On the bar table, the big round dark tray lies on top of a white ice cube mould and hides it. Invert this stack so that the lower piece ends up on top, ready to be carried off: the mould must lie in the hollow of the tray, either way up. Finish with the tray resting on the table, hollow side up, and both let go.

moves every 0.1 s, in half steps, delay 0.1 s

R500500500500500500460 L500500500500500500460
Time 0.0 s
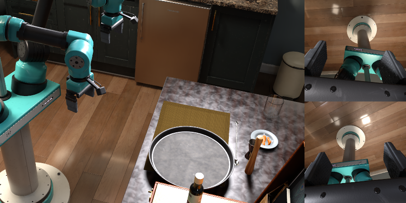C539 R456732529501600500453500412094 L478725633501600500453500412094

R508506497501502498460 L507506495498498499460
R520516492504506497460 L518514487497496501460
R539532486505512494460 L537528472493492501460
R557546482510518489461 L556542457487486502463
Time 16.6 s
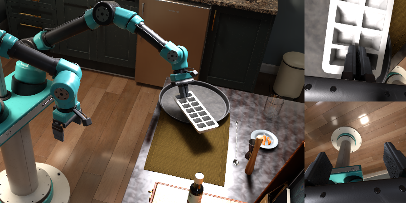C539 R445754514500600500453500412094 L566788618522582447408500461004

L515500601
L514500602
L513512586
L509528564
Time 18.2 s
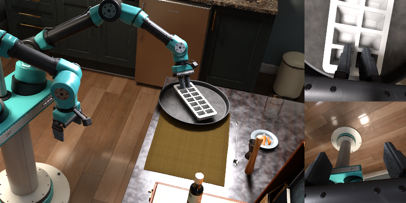C539 R445754514500600500453500412094 L570799646522582447408500461021

L500490500
L500474500
L496452507
L492432520
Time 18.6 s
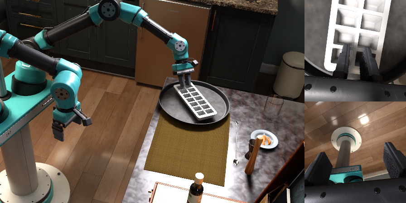C539 R445754514500600500453500412094 L570794647522582447408500461021

L484424539500500500540
L476428558500500500540
L472434567500500500540
L473438565500500500540
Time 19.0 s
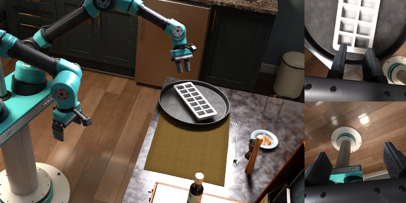C539 R445754514500600500453500412094 L565778658523582447408500461040

L477448553500502500540
L485464537500502500540
L492480520500500500536
L496492507
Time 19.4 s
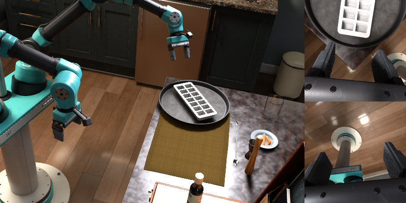C539 R445754514500600500453500412094 L562769667522582447408500462076

L499498502
hold
hold
hold
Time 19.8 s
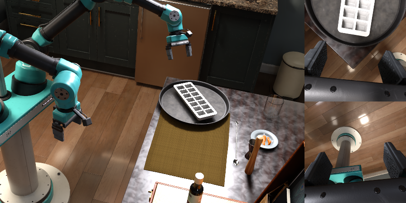C539 R445754514500600500453500412094 L562769667522582447408500461094

hold
hold
hold
hold
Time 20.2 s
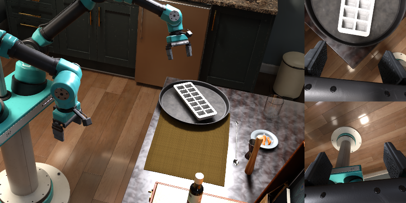C539 R445754514500600500453500412094 L562769667522582447408500461094

hold
hold
hold
hold
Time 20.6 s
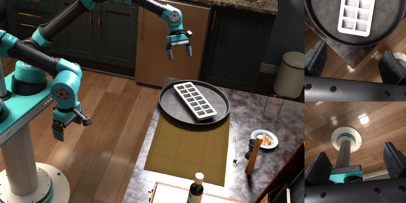C539 R445754514500600500453500412094 L562769667522582447408500461094

done
